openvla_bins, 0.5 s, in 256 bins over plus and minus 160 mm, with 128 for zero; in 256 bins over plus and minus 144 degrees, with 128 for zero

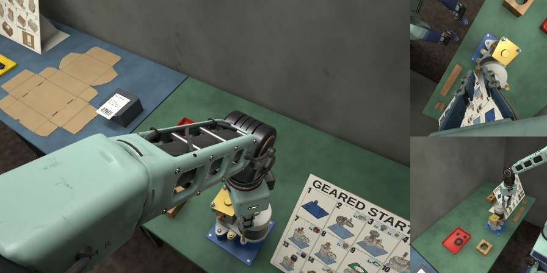R 83 175 642, 9 61 79, -22 -76 61, 20. Base. Camera 1719, -10 -61 -79

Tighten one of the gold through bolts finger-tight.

128 130 130 128 127 127 36 128 128 128
